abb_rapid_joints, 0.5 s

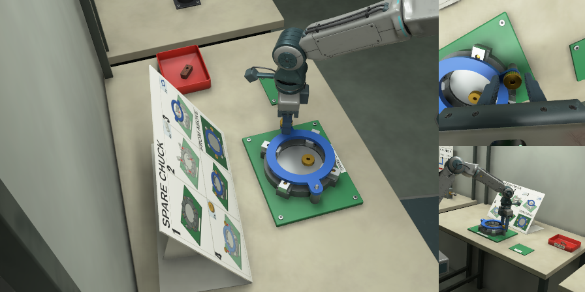R joints -23 39 -40 91 28 60 166, 610 -34 78, 0 0 -100, -18 -98 0, 44. Torso joints 482. Base. Camera 782 741 938, 0 -64 -77, -100 8 -6
MoveAbsJ [-23.4,39.2,-39.9,91.3,28.2,59.6,165.7], vmax, fine, tool0;
g_MoveTo 43.9;
Set_torso [481.9];
Set_base [0.0,0.0,0.0];

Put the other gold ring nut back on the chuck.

MoveAbsJ [-23.7,38.4,-40.2,90.9,27.5,60.7,165.7], vmax, fine, tool0;
g_MoveTo 43.7;
Set_base [0.2,0.0,0.0];
